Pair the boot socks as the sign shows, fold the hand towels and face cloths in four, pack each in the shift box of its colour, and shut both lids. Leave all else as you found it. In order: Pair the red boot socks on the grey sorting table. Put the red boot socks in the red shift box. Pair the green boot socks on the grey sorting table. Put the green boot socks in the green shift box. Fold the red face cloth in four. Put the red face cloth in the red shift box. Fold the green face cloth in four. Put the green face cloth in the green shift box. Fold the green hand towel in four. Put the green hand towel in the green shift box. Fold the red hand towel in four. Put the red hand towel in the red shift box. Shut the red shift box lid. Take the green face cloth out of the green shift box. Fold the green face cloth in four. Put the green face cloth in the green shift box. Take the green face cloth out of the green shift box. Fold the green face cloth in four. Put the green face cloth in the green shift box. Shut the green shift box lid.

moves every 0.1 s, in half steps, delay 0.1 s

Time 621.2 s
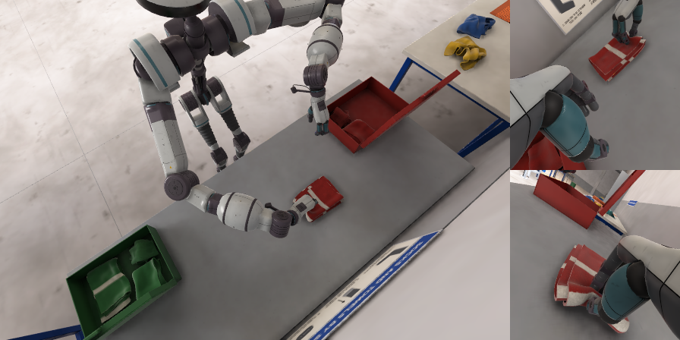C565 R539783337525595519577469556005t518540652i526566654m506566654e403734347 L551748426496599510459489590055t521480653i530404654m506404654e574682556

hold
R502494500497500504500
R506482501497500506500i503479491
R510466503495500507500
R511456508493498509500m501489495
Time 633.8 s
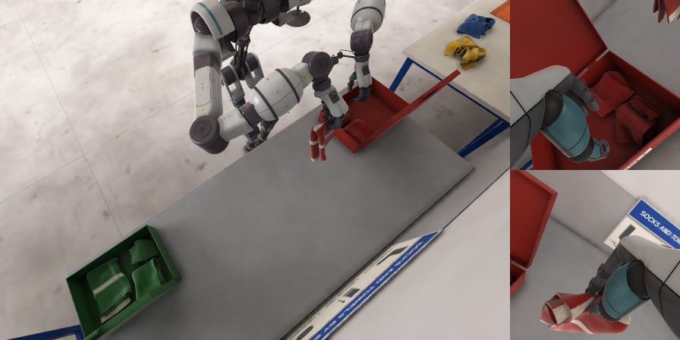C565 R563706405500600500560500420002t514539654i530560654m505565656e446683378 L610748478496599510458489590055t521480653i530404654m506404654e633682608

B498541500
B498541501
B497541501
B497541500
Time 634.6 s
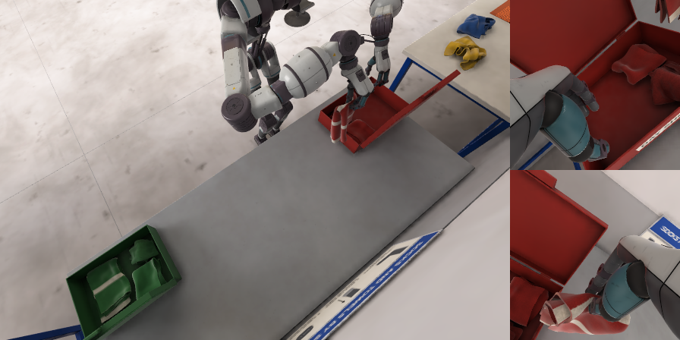C565 R592706430500600500560500420002t514539654i530560654m505565656e473683401 L638748503496599510458489590055t521480653i530404654m506404654e659682631

B498538500
B498538501
B497537501
B497536500
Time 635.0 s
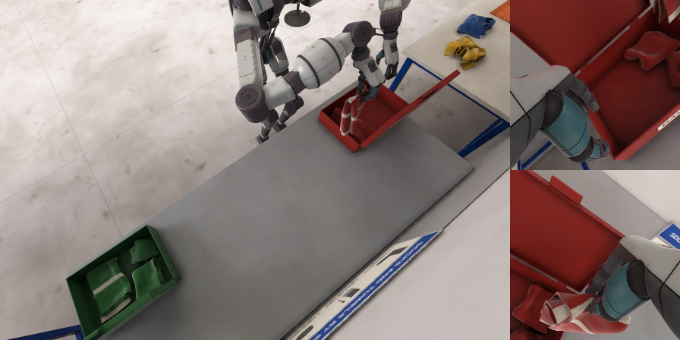C565 R604706440500600500560500420002t514539654i530560654m505565656e486683412 L651748513496599510458489590055t521480653i530404654m506404654e671682642

B498535500
B498533500
B498532500
B498531500
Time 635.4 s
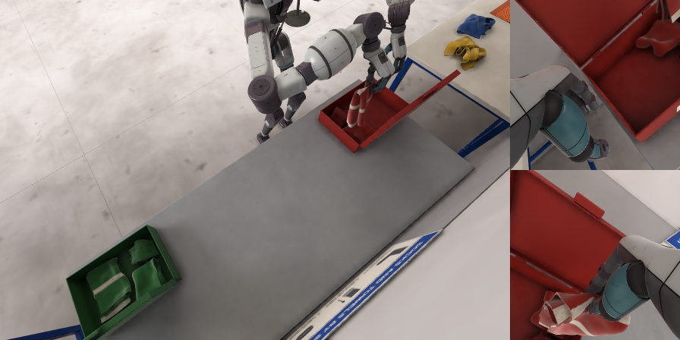C565 R615706450500600500560500420002t514539654i530560654m505565656e496683421 L661748523496599510458489590055t521480653i530404654m506404654e682682652

B498530500
B498528500
B498526500
B498524500
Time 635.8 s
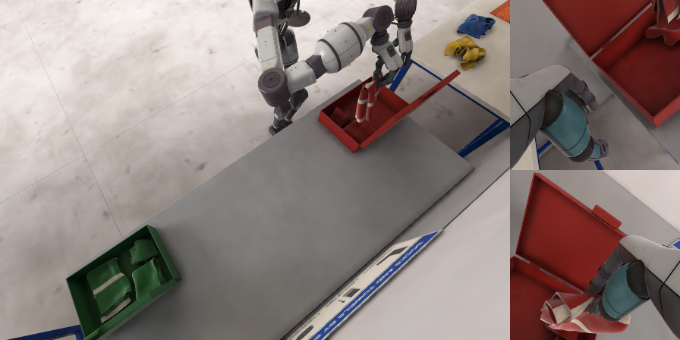C565 R623706457500600500560500420002t514539654i530560654m505565656e506683429 L669748530496599510458489590055t521480653i530404654m506404654e691682660

B499523500
B499521500
B499519501
B499518501
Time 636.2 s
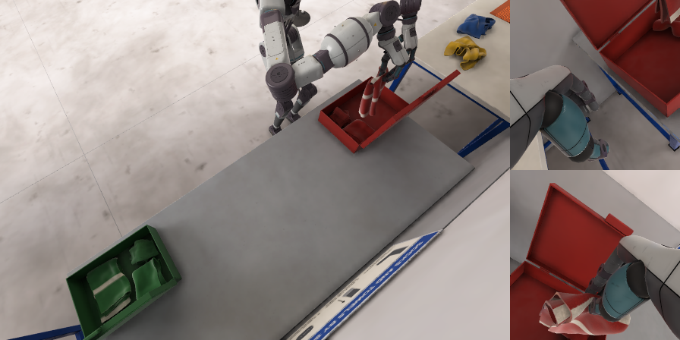C565 R630706463500600500560500420002t514539654i530560654m505565656e513683435 L676748536496599510458489590055t521480653i530404654m506404654e698682666

B499516500
B499513500
B499511500
B499510500
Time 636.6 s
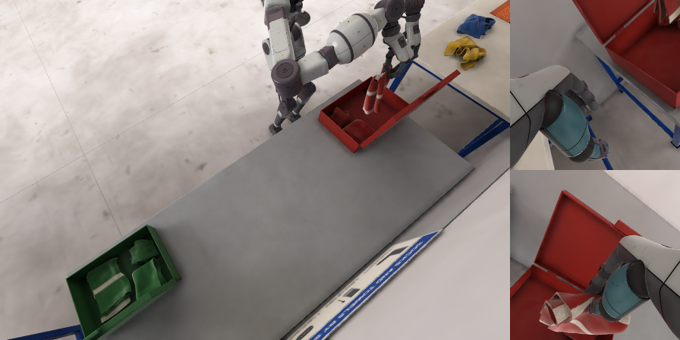C565 R634706467500600500560500420002t514539654i530560654m505565656e517683439 L681748540496599510458489590055t521480653i530404654m506404654e703682670

B499508500
B500505500
B500503500
hold
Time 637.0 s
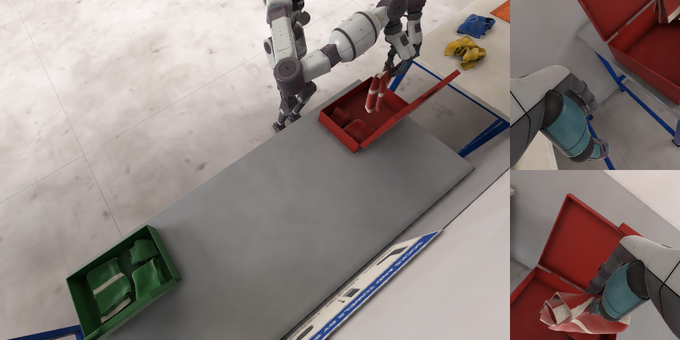C565 R636706469500600500560500420002t514539654i530560654m505565656e519683441 L683748542496599510458489590055t521480653i530404654m506404654e705682672

hold
hold
hold
hold
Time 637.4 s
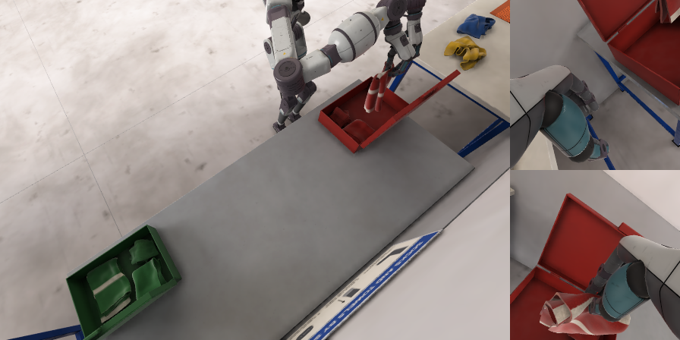C565 R636706468500600500560500420002t514539654i530560654m505565656e519683441 L683748542496599510458489590055t521480653i530404654m506404654e705682672

hold
hold
hold
hold
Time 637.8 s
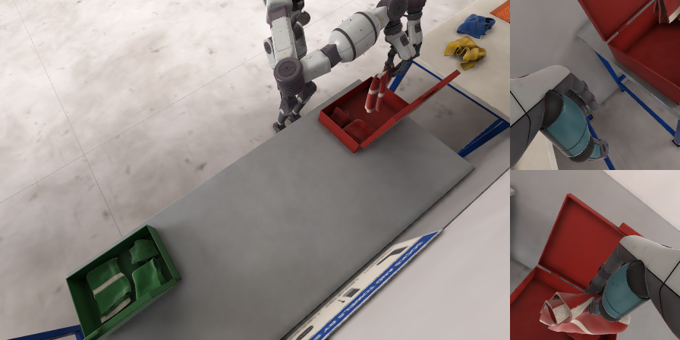C565 R636706468500600500560500420002t514539654i530560654m505565656e519683441 L683748542496599510458489590055t521480653i530404654m506404654e705682672

hold
hold
hold
hold
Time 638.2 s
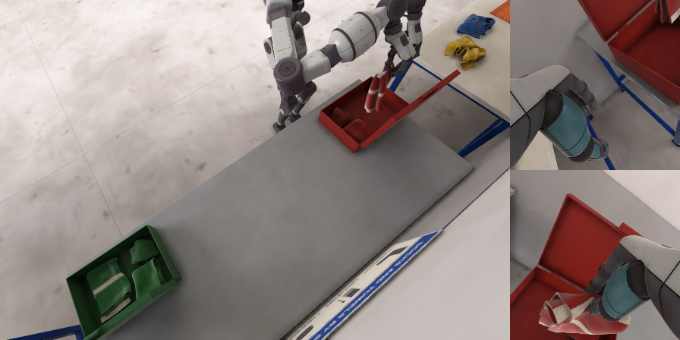C565 R636706468500600500560500420002t514539654i530560654m505565656e519683441 L683748542496599510458489590055t521480653i530404654m506404654e705682672

hold
hold
hold
R508504501496500497500
R518510502493500495500
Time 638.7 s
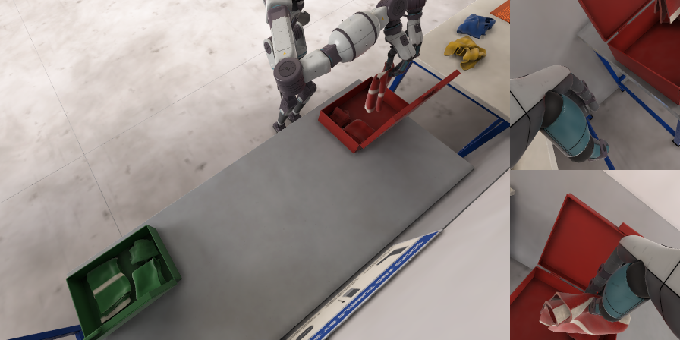C565 R637706468501600499560499420002t514539654i530560654m505565656e520683441 L683748542496599510458489590055t521480653i530404654m506404654e705682672

R530518502489502492500
R536522501485502490500
R536524499485500488500
R535526497483500488500
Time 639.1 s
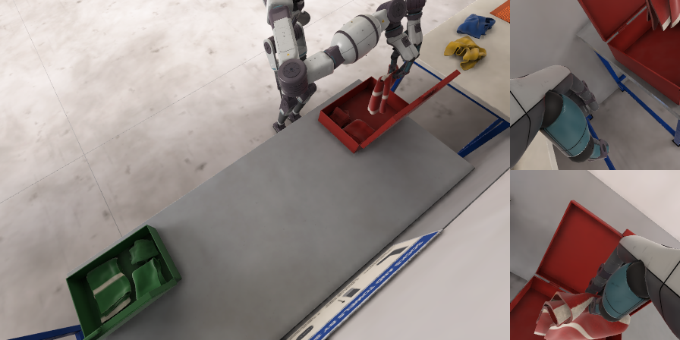C565 R644710468507599490559488420002t514539654i530560654m505565656e524686442 L683748542496599510458489590055t521480653i530404654m506404654e705682672

R533528492483502488500
R532530490483502488500
R530528486483500488500
R529528482483500488500e502514502
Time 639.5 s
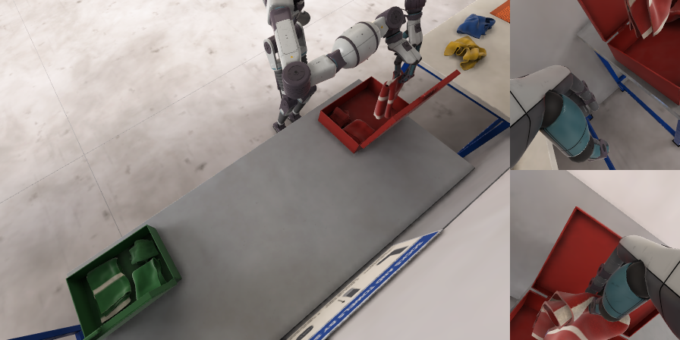C565 R652716466516596478557473422002t514540654i530560654m505565656e527691443 L683748542496599510458489590055t521480653i530404654m506404654e705682672

R525528477483500490500
R525526475485500490500
R523530477485500488500
R519532478485500488500i498479490
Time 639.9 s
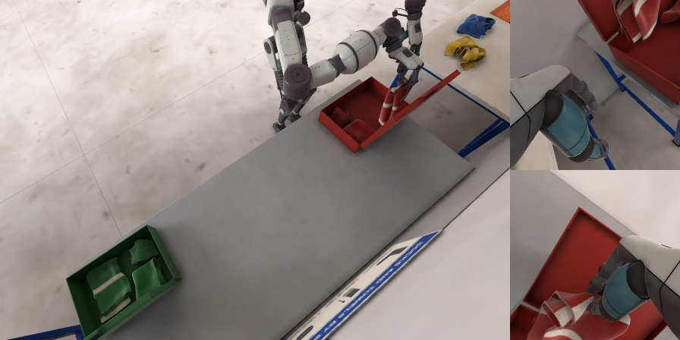C565 R658723460524591467554459427002t514540654i530560654m505566657e527695444 L683748542496599510458489590055t521480653i530404654m506404654e705682672

R512534483489500491500
R507532491493500493500e496516503
R503528496494500497500
R500520498496500497500
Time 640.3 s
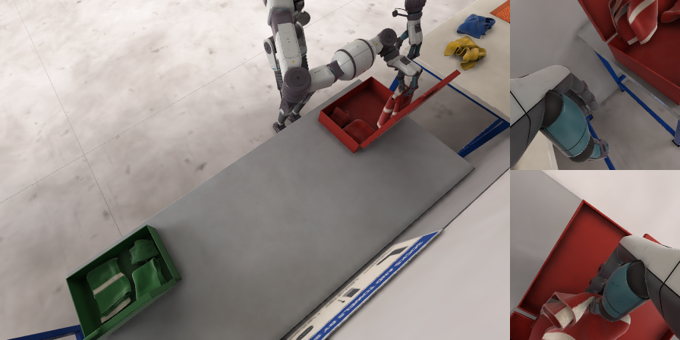C565 R660728458527589463553454429002t514540654i531560654m505566657e527699445 L683748542496599510458489590055t521480653i530404654m506404654e705682672

hold
R500502500
hold
hold
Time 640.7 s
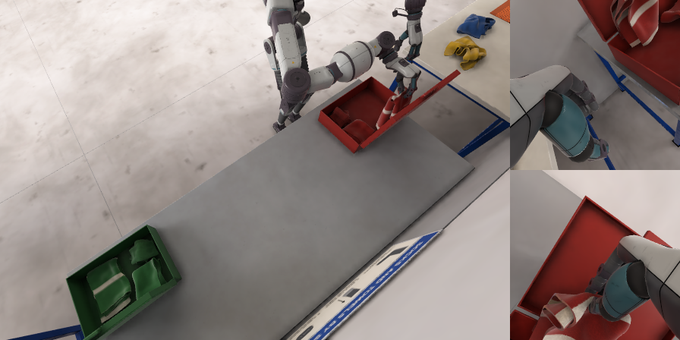C565 R660730458528588462552453429002t514540654i531560654m505566657e526700445 L683748542496599510458489590055t521480653i530404654m506404654e705682672

hold
hold
hold
hold
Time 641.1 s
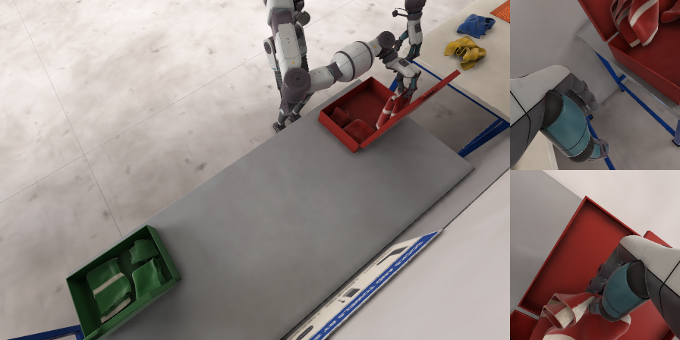C565 R660730458528588462552453429002t514540654i531560654m505566657e526700445 L683748542496599510458489590055t521480653i530404654m506404654e705682672

R495506505
R490514513
R483520522
R478518529
R475516533e492510503
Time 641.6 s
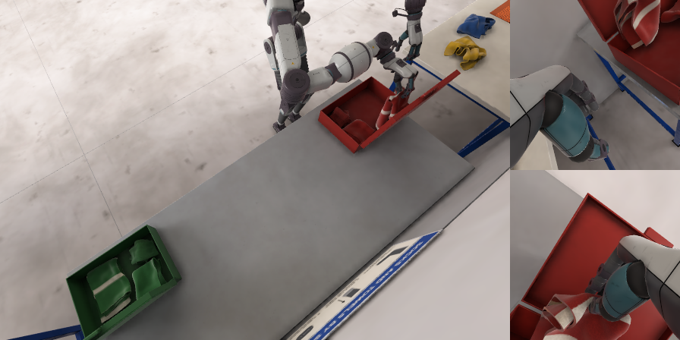C565 R657733461528588462552453429002t514540654i531560654m505566657e525703445 L683748542496599510458489590055t521480653i530404654m506404654e705682672

R475516533e494506501
R477518533
R478524531502500502500
R480524530
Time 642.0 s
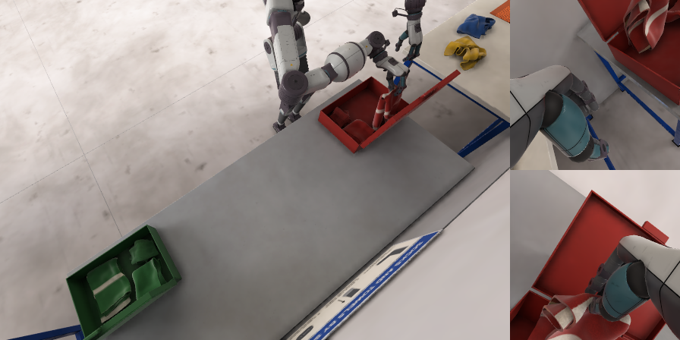C565 R651737469528589463553453429002t514540654i531560654m505566657e523705446 L683748542496599510458489590055t521480653i530404654m506404654e705682672

R480528528502500502500
R482528526502500502500e497512504
R482530526504500503500e497512504
R482532526504500503500e497516506
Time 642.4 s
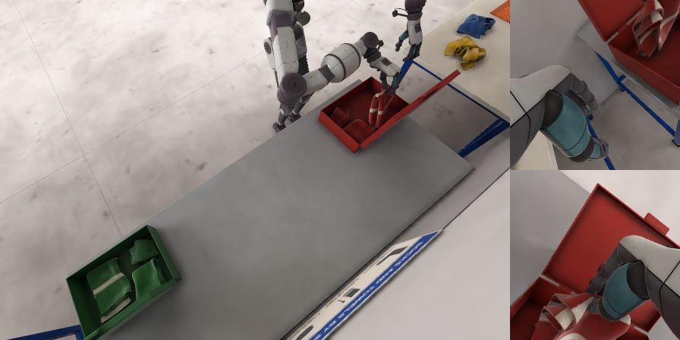C565 R648742474527589464553455428002t514540654i531560654m505566657e522708447 L683748542496599510458489590055t521480653i530404654m506404654e705682672

R483534524503500504500e497518506
R483530522503500504500e497516506
R483532524506500503500e495518507
R485534524506500503500e495520507
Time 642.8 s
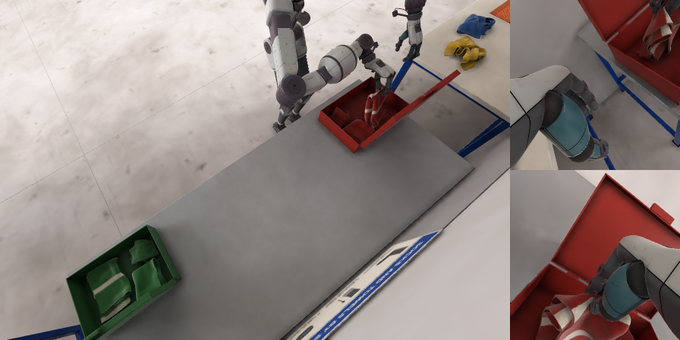C565 R644749479524591466554459427002t514540654i531560654m505566657e521712448 L683748542496599510458489590055t521480653i530404654m506404654e705682672

R485534520505500505500e497518508
R485536520505502505500e497518508
R485536520506502503500e495518507
R485534520506500503500
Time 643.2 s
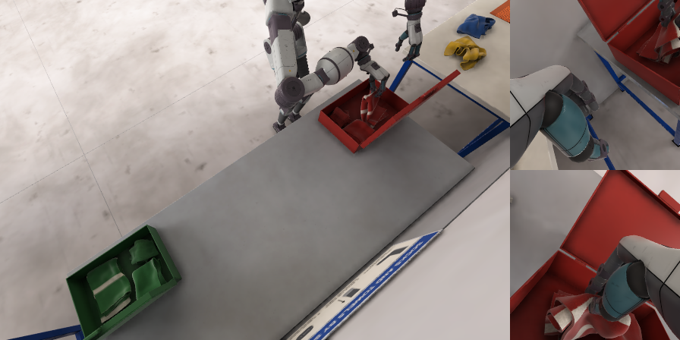C565 R640757484522593470555463425002t514540654i531560654m505566657e521716450 L683748542496599510458489590055t521480653i530404654m506404654e705682672

R483536520505500505500
R485534520507500507500
R487534521509500507500
R488532517507500505500e497512504
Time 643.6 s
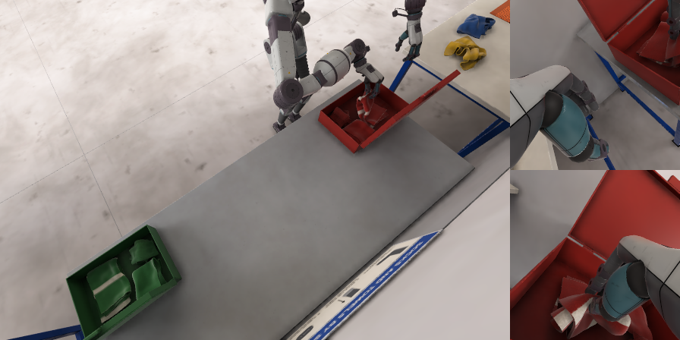C565 R637765488518595475556469424002t514540654i531560654m505565656e519721452 L683748542496599510458489590055t521480653i530404654m506404654e705682672

R488528515505500505500e496508503
R492520511506500503500e497506504
R495514507504500503500
hold
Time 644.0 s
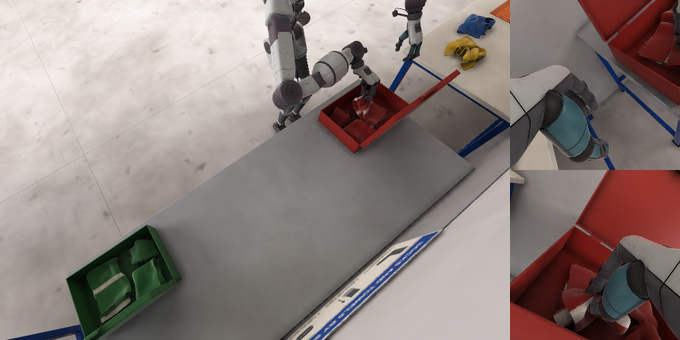C565 R635770491516596479557473422002t514540654i531560654m505565656e519722453 L683748542496599510458489590055t521480653i530404654m506404654e705682672

hold
hold
hold
R500502502502500500500
R500506502504500501500
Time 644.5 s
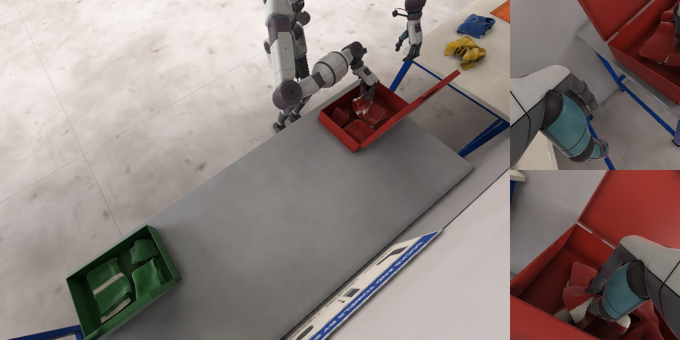C565 R634771492515597479558474422002t514540654i531560654m505565656e519722453 L683748542496599510458489590055t521480653i530404654m506404654e705682672

R500510502504500503500
R500510502504500503500
R499510504506500503500
R497510504506502503500
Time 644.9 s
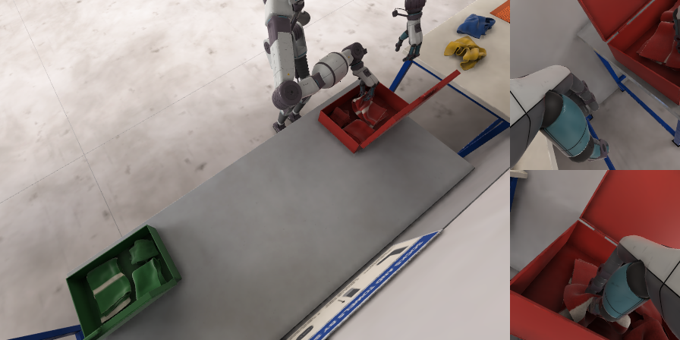C565 R634773492514597482558478422002t514540654i531560654m505565656e518723453 L683748542496599510458489590055t521480653i530404654m506404654e705682672

R498510502504502503500
R498510502504500503500
R500510502
R500512502504500503500
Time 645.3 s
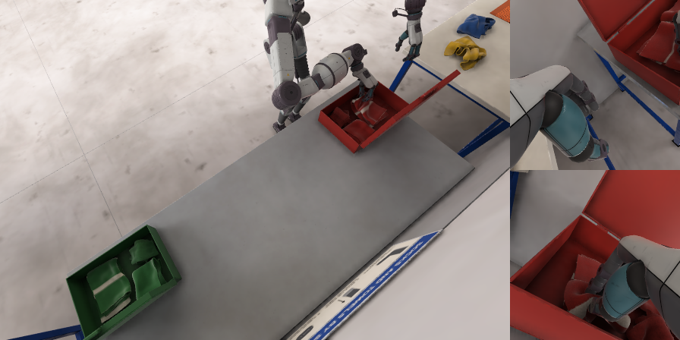C565 R634775493512598484558480421002t514540654i531559654m505565656e518724454 L683748542496599510458489590055t521480653i530404654m506404654e705682672

R500512502
R500508500
R500506500502500500500
R500504500
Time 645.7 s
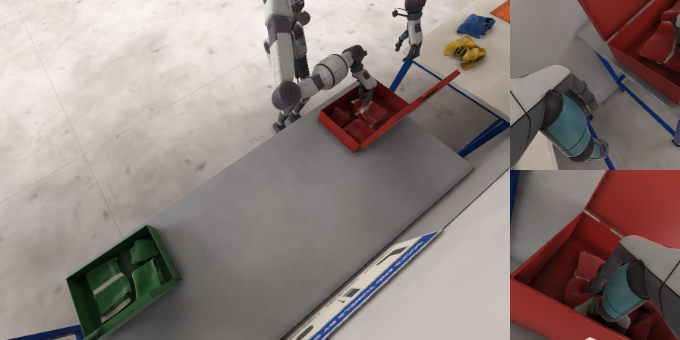C565 R634777493511598486558482421002t514540654i531559654m505565656e518725454 L683748542496599510458489590055t521480653i530404654m506404654e705682672

hold
hold
R501500496501500504500
R503496492503500504500t509531489i498488494m501491494
R505488493505500505500t508511497i499507500m500506498e505484493
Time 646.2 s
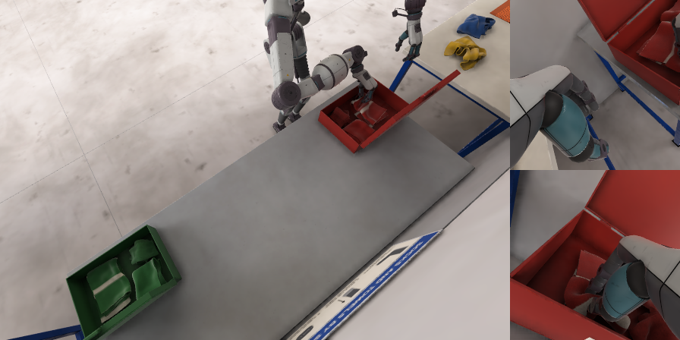C565 R634777493509599487559484420002t514539654i530560654m505565656e518724454 L683748542496599510458489590055t521480653i530404654m506404654e705682672

R503484494505500505500t507494499i500521501m500516499e507482491
R504480497505500505500t507489500i501524501m501514499
R503480496506500503500t506486500i500522499m501518499
R504478497504500503500t502491500i500512499m500509500
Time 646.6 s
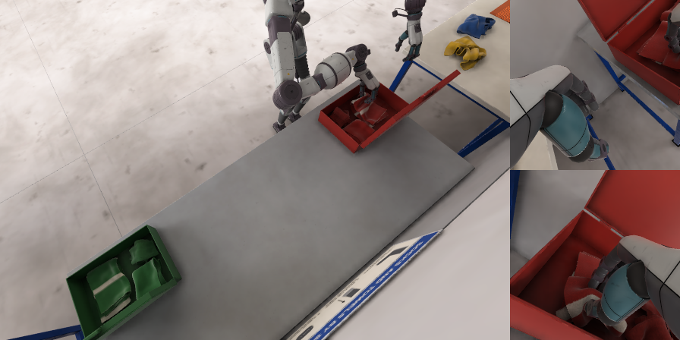C565 R634773492506599491559489420031t521531653i530584655m506582654e519721452 L683748542496599510458489590055t521480653i530404654m506404654e705682672

R503480496504500503500t500498500i500503499
R503480496504500503500i500498500m500499500
R503480494504500503500m500499500
R503482496504500503500
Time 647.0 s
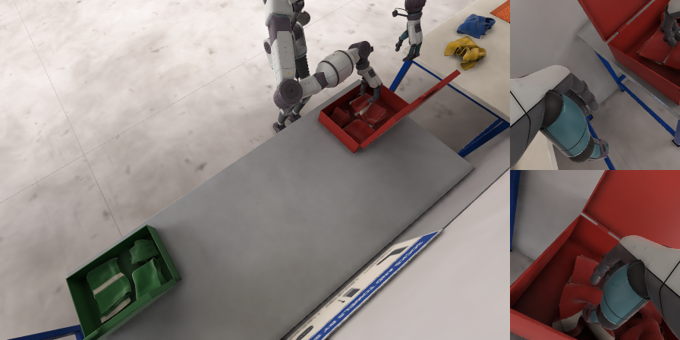C565 R635769491504600494559492420037t521529653i530587654m506587654e520719451 L683748542496599510458489590055t521480653i530404654m506404654e705682672

R502486498504500503500
R502488498e505488495
R500492498502500502500
hold
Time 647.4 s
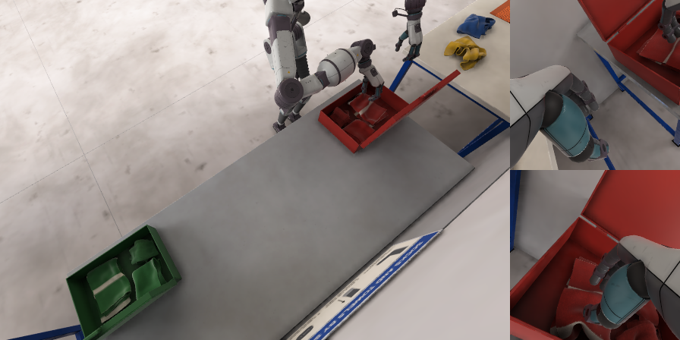C565 R635767491503600496559495420037t521529653i530586654m506587654e520717450 L683748542496599510458489590055t521480653i530404654m506404654e705682672

R500498500
hold
hold
R497488494
R492474485502500500500
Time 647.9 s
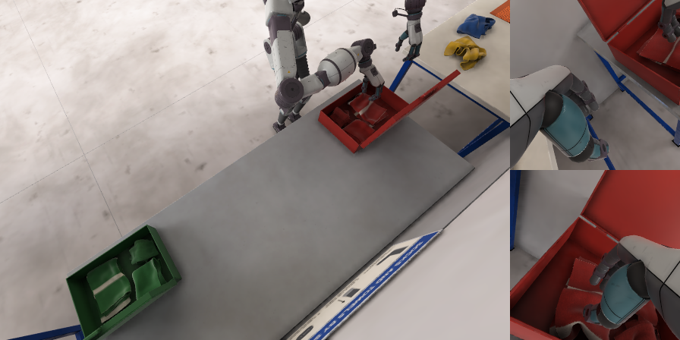C565 R635765490503600496559495420037t521529653i530586654m506587654e520717450 L683748542496599510458489590055t521480653i530404654m506404654e705682672

R485460476504500503500
R482452469504500503500
R482446467504500503500e474460484
R482446467506500503500e474458484
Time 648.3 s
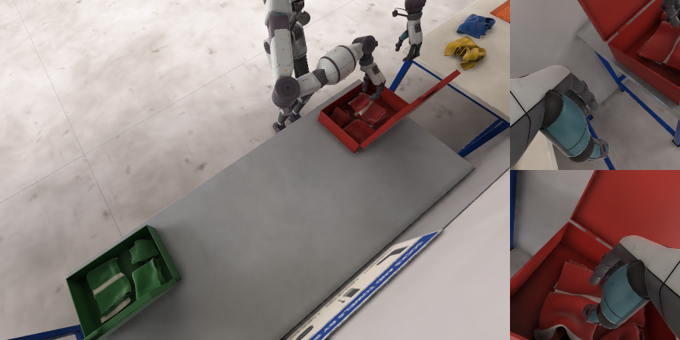C565 R631756484501600498560498420037t521529653i530586654m506586654e515711447 L683748542496599510458489590055t521480653i530404654m506404654e705682672

R482446467506500503500e474460486
R482448469504500503500
R484452472504500503500
R485458474504500503500
